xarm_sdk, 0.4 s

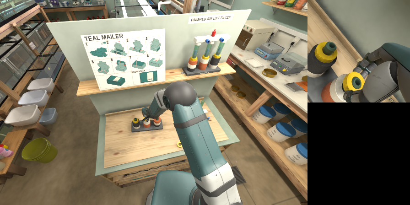R 503 369 1022, 0 0 -100, 79 62 0, 36, tips 15 21 124, 21 72 125, 4 73 125. Base. Head 14 49. Camera 15 191 1808, 63 15 -76, 23 -97 0
arm.set_servo_cartesian([502.7, 368.5, 1022.4, 179.9, 0.0, 128.2])
arm.set_gripper_position(318)
arm.move_thumb(15.5, 21.4, 124.2)
arm.move_index(21.3, 71.9, 125.3)
arm.move_middle(3.8, 72.7, 125.1)
base.move(0.0, 0.0, 0.0)
head.move(13.5, 49.5)

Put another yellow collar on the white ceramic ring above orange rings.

arm.set_servo_cartesian([503.4, 368.6, 1008.3, 180.1, -2.2, 124.7])
arm.set_gripper_position(185)
arm.move_thumb(17.4, 40.4, 120.0)
arm.move_index(20.7, 59.8, 122.3)
arm.move_middle(4.0, 66.6, 123.5)
